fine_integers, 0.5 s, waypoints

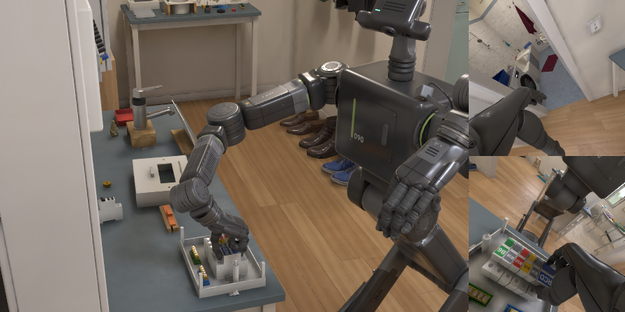R 442 -65 71, 0 -1 -100, -97 25 0, 25, tips 15 18 124, 15 72 125, 6 45 63, -10 42 56, -22 41 51. L 408 445 447, 0 0 -100, -100 0 0, 96, tips 15 12 123, 21 -106 124, 4 -106 125, -13 -107 122, -28 -104 102. Base. Camera 1104 1034 991, -47 -76 -45, -86 52 1
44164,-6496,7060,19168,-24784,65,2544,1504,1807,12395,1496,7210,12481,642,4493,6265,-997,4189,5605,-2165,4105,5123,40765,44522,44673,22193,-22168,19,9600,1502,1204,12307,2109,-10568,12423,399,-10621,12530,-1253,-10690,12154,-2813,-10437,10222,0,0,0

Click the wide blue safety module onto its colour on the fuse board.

43980,-6568,5198,19166,-24780,78,1029,1635,3740,12012,1750,5401,12077,642,4495,6257,-1008,4208,5562,-2110,4066,5167,40724,44499,44716,22181,-22161,-4,9600,1502,1204,12307,2109,-10568,12423,399,-10621,12530,-1253,-10690,12154,-2813,-10437,10222,2,8,2
